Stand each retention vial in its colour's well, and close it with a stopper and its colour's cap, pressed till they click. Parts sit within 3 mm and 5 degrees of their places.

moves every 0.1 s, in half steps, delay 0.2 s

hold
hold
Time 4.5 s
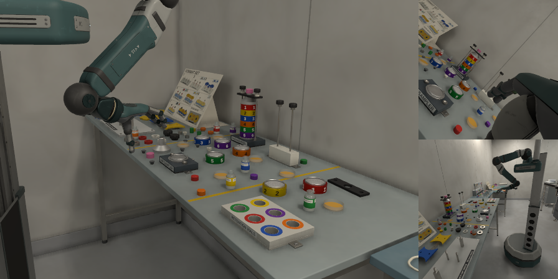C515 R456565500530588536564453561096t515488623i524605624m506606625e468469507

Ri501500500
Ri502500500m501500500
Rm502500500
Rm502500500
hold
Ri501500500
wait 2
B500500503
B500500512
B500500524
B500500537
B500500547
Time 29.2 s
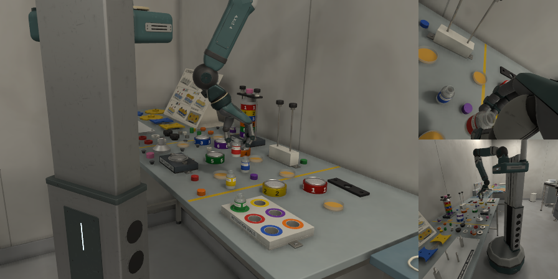C515 R523579521494600501600506498023t515528624i524566625m506566625e528442517

R508500384498538500500
R508500382498538500500
R506500380498536500500
R506498380498536500500
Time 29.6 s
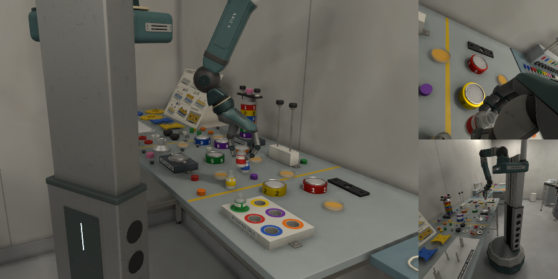C515 R524579501494600502597506474023t515528624i524566625m506566625e526441499

R506498380498534500500
R506500380498532500500t499510498m501495499
R504504382498528500500
R504510384498526500500
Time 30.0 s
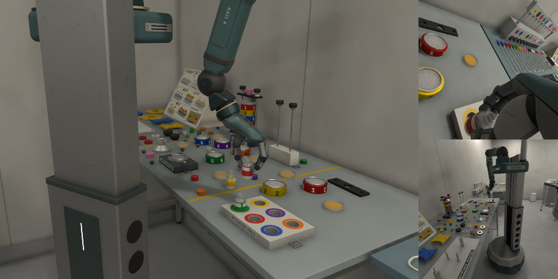C515 R526579477495600503587506452023t515528624i524566625m506566625e518438480

R505530396500522500500
R503552414500518500500
R501558448
R498548478498504500500
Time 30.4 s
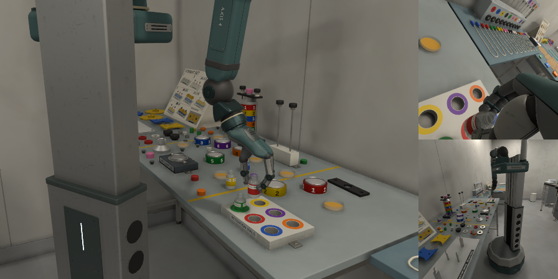C515 R527583455496600504577506437023t514528625i524566625m507566626e510439466

R498528496
R498510500
Rt501510498m499494498
hold
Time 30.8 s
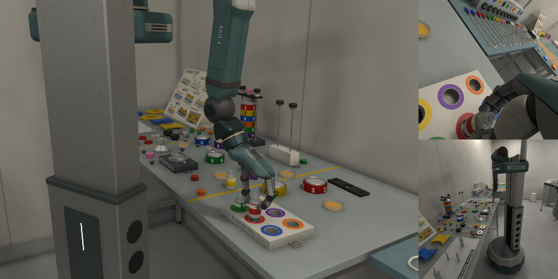C515 R528591450496600504575506435023t514528625i524566625m507566626e508449462

R500502500
R500512500
R500522500
R500528500
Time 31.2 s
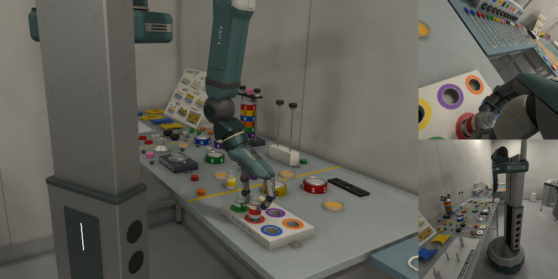C515 R527592450496600504575505435023t515528625i524566625m506566626e508450462

R500528500t501507498i499496499m500496498
R500518502t500503500i500499500m500499500
R500506500t500499500i500501500m500501500
Rt499497500i500503500m500504500
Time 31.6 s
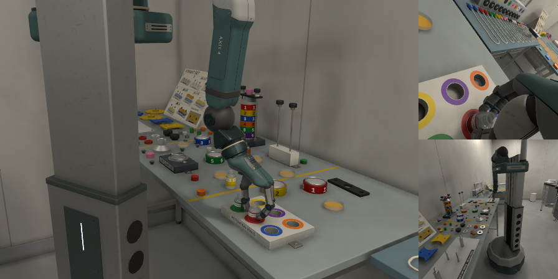C515 R527597450496600504575505435024t515527625i524566625m506566625e508454462

Rt500495500i500505500m500506500
Rt500494500i500507500m500506500
Rt500497500i500503500m500503500
hold
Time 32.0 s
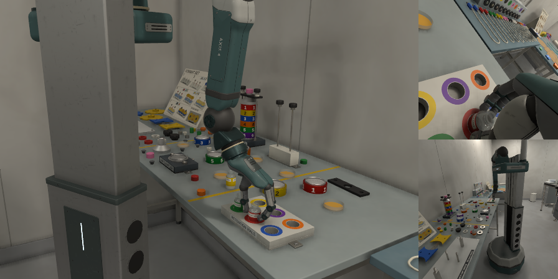C515 R527597450496600504575505435034t515522625i524571625m506571625e508455462

hold
hold
R500472502
R499444510500498500500t501496500i500504500m500504500
R495432536498494500500
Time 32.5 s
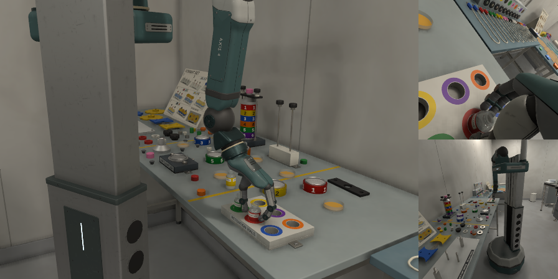C515 R527596450496600504575506435036t515521625i524572625m506572625e508453462

R486438569498488498500
R482460595498482498500
R481482607498478498500
R478496613500474498500
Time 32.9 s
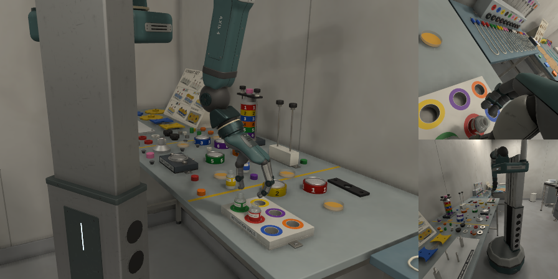C515 R525584460497600502579504439044t515518625i524576625m506576625e510444465

R478500615500474498500
R478500615500470498500
R480502617500468498500
R480504615500466498500
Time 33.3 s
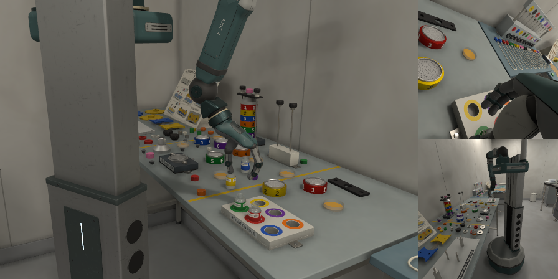C515 R520583485498600501590502457044t515517625i524576625m506576625e520446481

R478510611500466498500
R484520587500470498500
R489528561500478498500
R495520534
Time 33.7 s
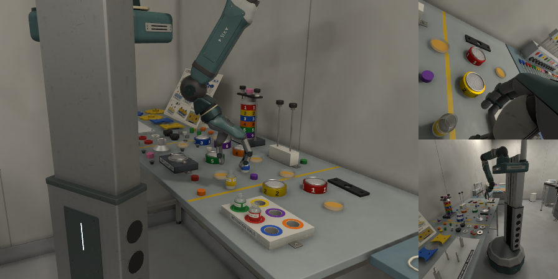C515 R516584504499600500597501477044t515517625i524576625m506576625e526451495

hold
hold
hold
hold
hold
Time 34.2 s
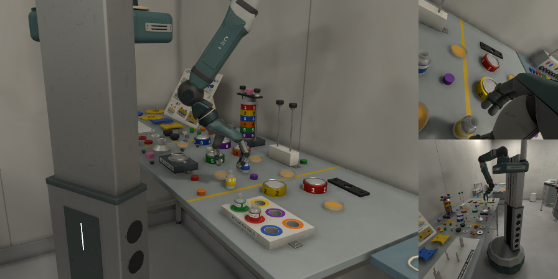C515 R516587510500600500599500484044t515517625i524576625m506576625e528457504

R502500500500500500500
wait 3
R504514502
R510530503500498500500t500504500i500496500m500496500
R508542503t500507499i500498500m500498500
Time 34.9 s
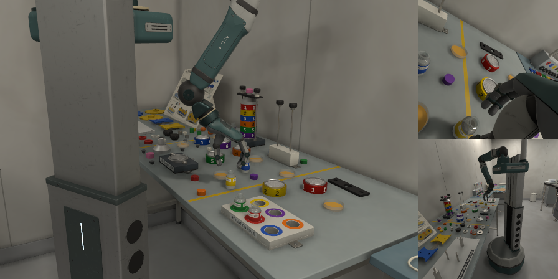C515 R516588510500600500599500484044t515517625i524576625m506576625e528457504

R504544500t500504500i500496500m500497500
R500536500t500504499i500498499
R498526500t500499500i500499500m500499500
Rm500499500
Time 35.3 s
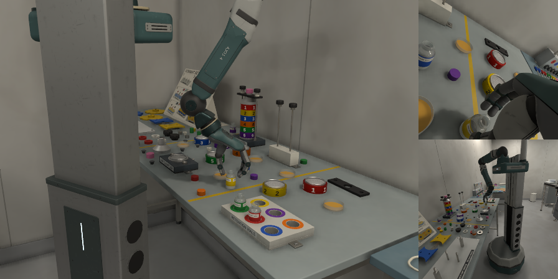C515 R517597510500600500599500485035t516523624i524572625m506573625e527465505

R500504500
hold
R500500500t500505500i500495500m500495500
hold
Ri500495500m500495500
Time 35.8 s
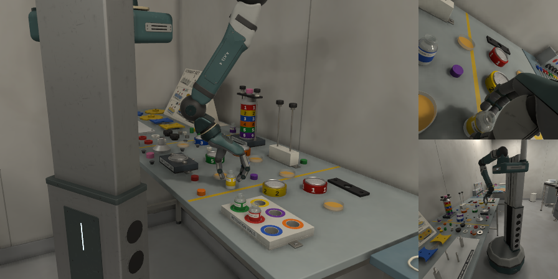C515 R517598510500600500599500485036t515522624i524573625m506572625e527467505

Rt500504500i500495500m500495500
Rt499499500i500495500m500495500
Rt500501500i500499500m500499500
Rt500506499i500499499m500499499
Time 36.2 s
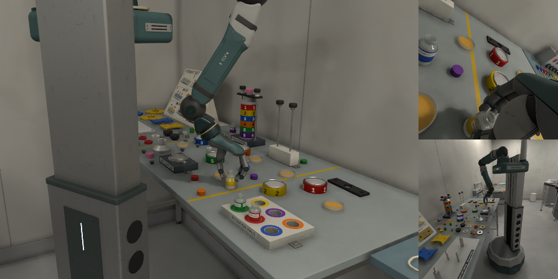C515 R517598510500600500599500485025t516526625i524566626m506566626e527467505

Rt501511497i499498499m500498498
Rt501512497i499496499m500496498
Ri499495499m500495498
Ri499494498m500494498
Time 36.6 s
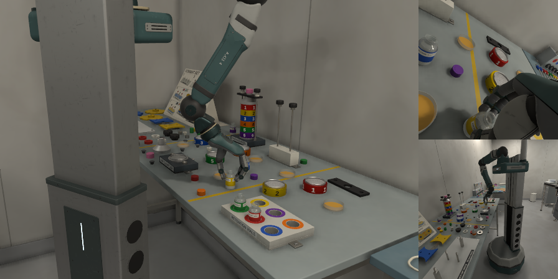C515 R517598510500600500599500485024t516527624i524566625m506566625e527467505

hold
hold
R500476500
R502448498
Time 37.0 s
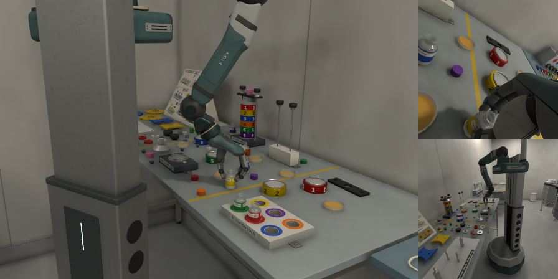C515 R517598510500600500599500485023t516528624i523566625m506566625e527467505

R507426485500506500500
R513418469500512500500
R523430444500518500500
R533452423500524500500
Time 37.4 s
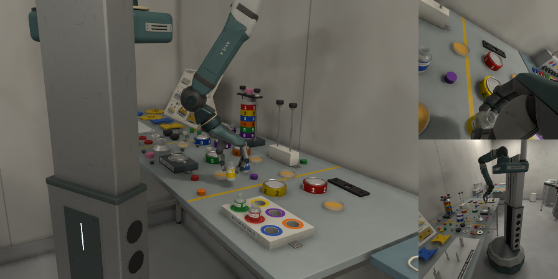C515 R518587508500600500598500482023t516528624i523566625m506566625e527453502

R540476411500526500500
R542492405500526500500
R541506403498524500500
R538516407498520500500
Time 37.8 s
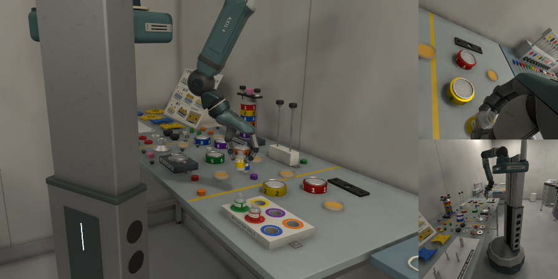C515 R525579493500600501594500466023t516528624i523566625m506566625e522442488

R533536419500516500500
R523552438500512500500
R513554463500508500500
R503542484
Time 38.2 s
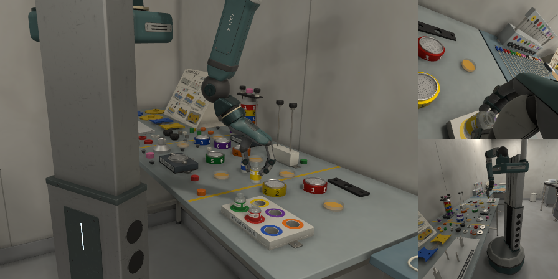C515 R533584476500600501589500454023t516528624i523566625m506566625e518446478

R498524496
hold
hold
hold
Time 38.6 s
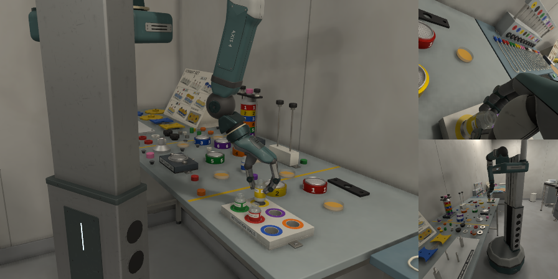C515 R534591472500600501587500451023t516528624i523566625m506566625e518451477

hold
R502512500
R502524500
R500530500
R500528500t500507499i500496500m500496499
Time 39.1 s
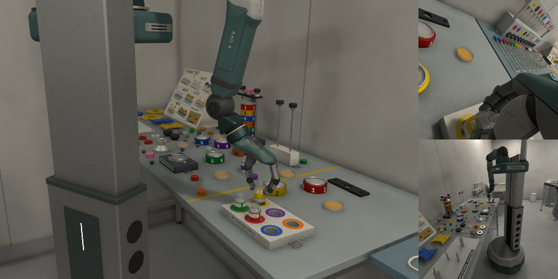C515 R534592472500600500587500452023t516528624i523566625m506566625e518452476

R500518500t500502500i500499500m500499500
Rt500499500i500501500m500501500
Rt500497500i500504500m500504500
Rt500496500i500505500m500505500
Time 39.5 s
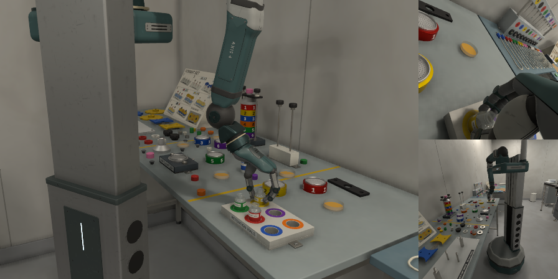C515 R534597472500600500587500452024t516527624i524566625m506566625e518457476

hold
hold
Rm500501500
Rt500499500m500501500
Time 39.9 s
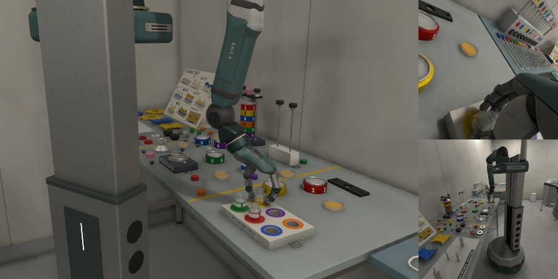C515 R534598472500600500587500452033t516523624i524571625m506571625e518458476

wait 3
R500470502
R499442510498496500500t500495500i500505500m500504500
R495430540498488500500
R487440575498478502500
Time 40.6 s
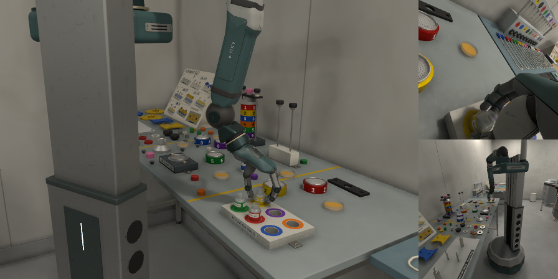C515 R534596472500600500587500452035t515522624i524572625m506572625e518456477

R485462601498470502500i500501500
R484484613498466502500
R484496617498464502500
R484500617498462500500
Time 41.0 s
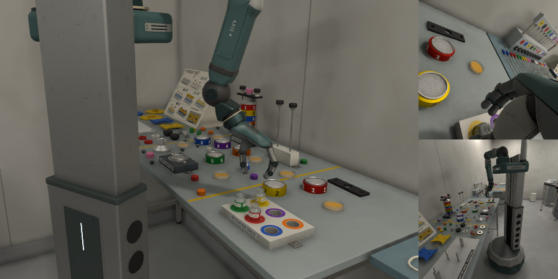C515 R531583488500600498594500467044t515518624i524576625m506576625e524445490

R484500615498460500500
R484500613498460500500
R484500609498460502500
R485502605498460500500
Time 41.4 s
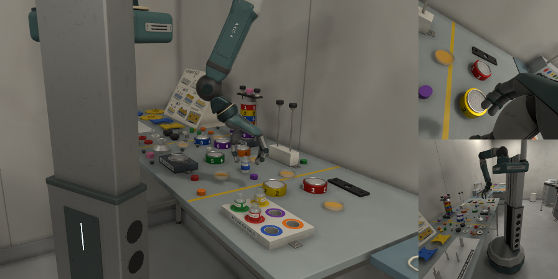C515 R528583508500600496600500490044t515517624i524576625m506576625e527447505

R485500605498460500500
R483500605498462500500
R485500605498462500500
R483500605498460500500
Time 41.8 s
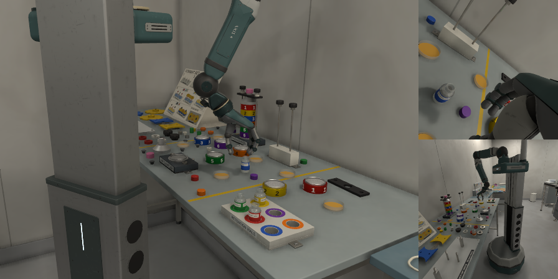C515 R525583531501600493598500522044t515517624i524576625m506576625e527447532

R483500607498460500500
R482500609498462500500
R482500613498462498500
R482498617498460498500
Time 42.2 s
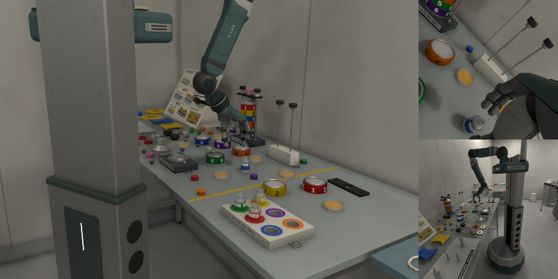C515 R522583552503600492588501548044t515517624i524576625m506576625e521446552

R482500619498462498500
R482500619498464500500
R482500619498466498500
R486498619498468498500
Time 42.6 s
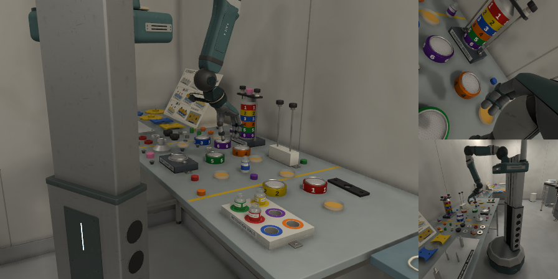C515 R519583575507599492571501570044t515517624i524576625m506576625e510443569

R488500619498470498500
R490500620498474498500
R494500618500476498500
R498498618500478498500
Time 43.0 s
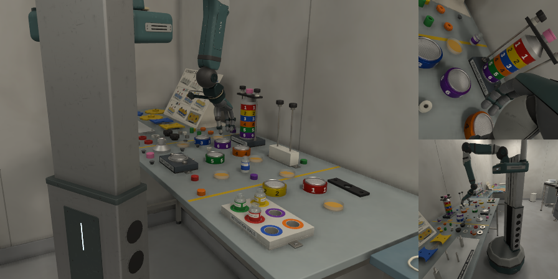C515 R517583599510599491554502584044t515517624i524576625m506576625e500442581

R502500619498480498500
R506500617498482498500
R514498618498484498500
R522498616500486496500
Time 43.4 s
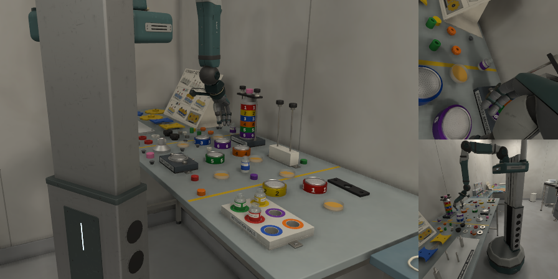C515 R517583620513599492542502591044t515517624i524576625m506576625e493443586

R530500611500488496500
R535500609500490496500
R539502608500492498500
R539508606500492498500
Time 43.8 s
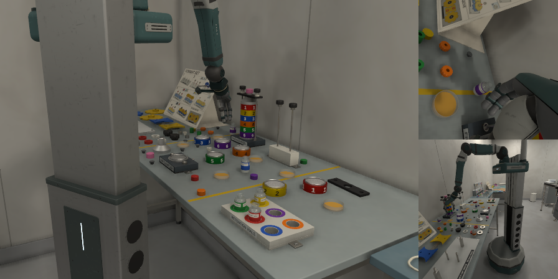C515 R522583647516598492531503595044t515517624i524576625m506576625e488452590

R531518585500494498500
R521526558500496498500
R512520529
hold
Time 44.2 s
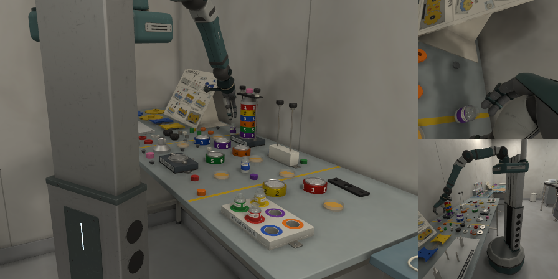C515 R529586666518598491527504596044t515517624i524576625m506576625e486469590

R502500500502500498500
hold
R500500500
hold
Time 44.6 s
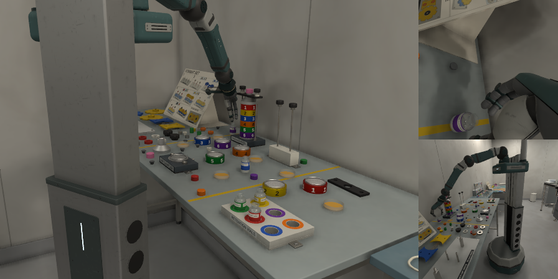C515 R531588668518598492526503597044t515517624i524576625m506576625e486472590

hold
hold
R498500498
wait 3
R501514506
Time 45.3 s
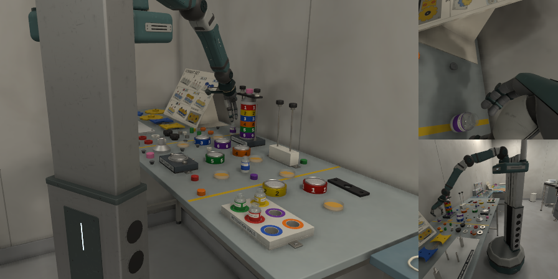C515 R530588668518598492526503597044t515517624i524576625m506576625e486472590

R503530514500498500500t500504500i500496500m500496500
R501542512t500505500i500498500m500498500
R501544506t500504500i500497500m500497500
R500538500t500503500i500498500
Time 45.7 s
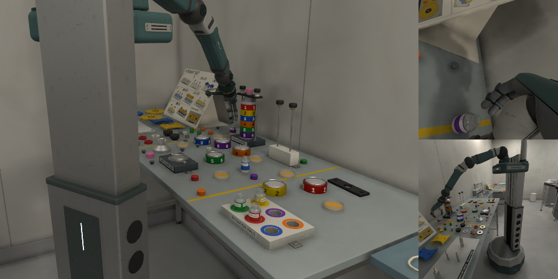C515 R531591670518598492525503597040t515519624i524574625m506574625e484481588

R500526498t500499500i500499500m500499500
R500512500t499500500i500499500
hold
hold
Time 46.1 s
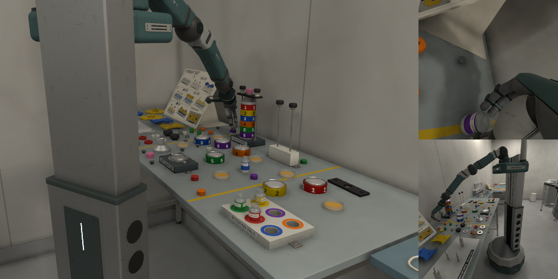C515 R531598670518598492525503597035t516522624i524572625m506572625e482491585

R500500500t500505500i500495500m500495500
hold
Rt500505500i500495500m500495500
Rt500505500i500495500m500495500
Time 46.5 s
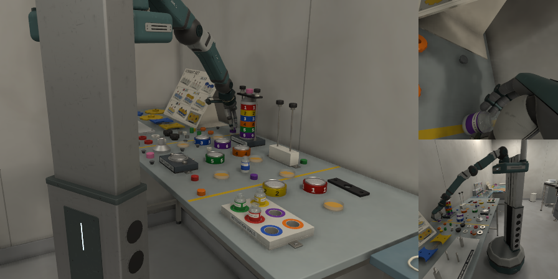C515 R531599670519598492525503597031t515524624i524569625m506570625e482492584

Rt501500500i500497500m500495500
Rt500502499i500499499m500499499
Rt501507498i499498499m500499499
Rt501512497i499496499m500498498
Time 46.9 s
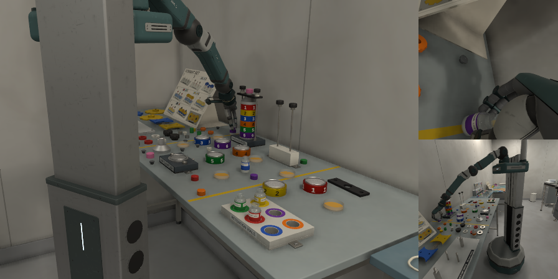C515 R531598670519598492525503597026t515525625i524566626m506565626e482492584

Rt501512497i499495499m500496498
Rt500510498
Rm500495499
hold
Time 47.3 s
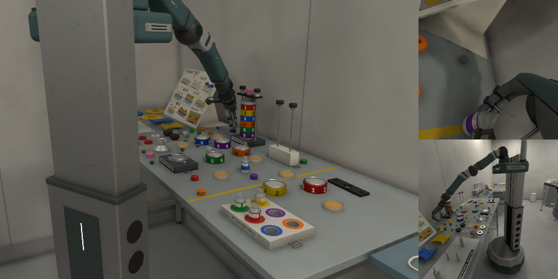C515 R531599670519598492525503597024t516528624i524567625m506566625e482492584

hold
R500470500
R498438496
R490416481
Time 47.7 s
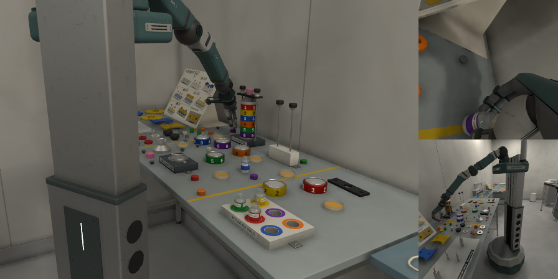C515 R531597670519598492525503597024t515528624i524566625m506566625e483489586

R478416458
R464432433
R453458412498502502500
R449482397
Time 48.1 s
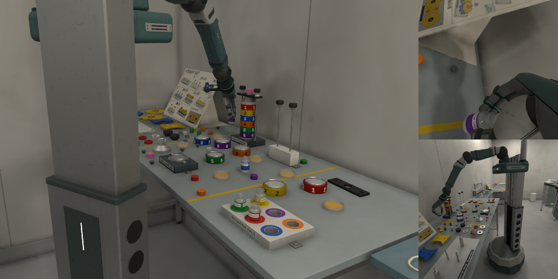C515 R528582665519598493525502597024t515528624i524566625m506566625e486465591

R449494393500504502500
R454500388500504502500
R460502386498506502500
R468502385498508502500
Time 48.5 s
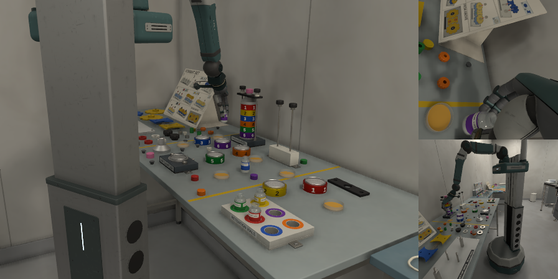C515 R517579644518598493527502596024t515528624i524566625m506566625e486445591

R474502385498508502500
R482500384500512500500
R488500383500514500500
R496500381500516500500
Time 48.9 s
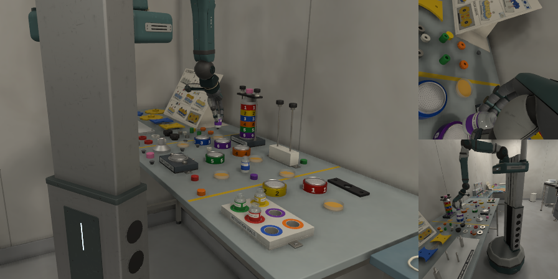C515 R510579621517598492532502595024t515528624i524566625m506566625e489438588

R500502380498518500500
R506502380498522502500
R510500380500526502500
R516500381500530500500
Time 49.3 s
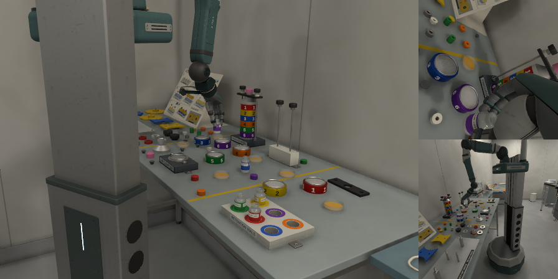C515 R509579596516598490543502590024t515528624i524566625m506566625e496438582

R522502381500532500500
R526502382498534500500
R530500382498536500500
R530500382498538500500
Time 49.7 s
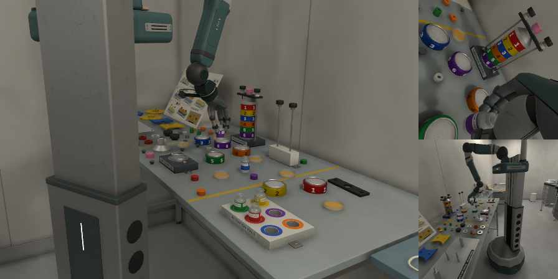C515 R512579573513598487562502579024t515528624i524566625m506566625e508440571

R532500384500540500500
R532500386500540500500
R532500386500540500500
R530500388498540500500
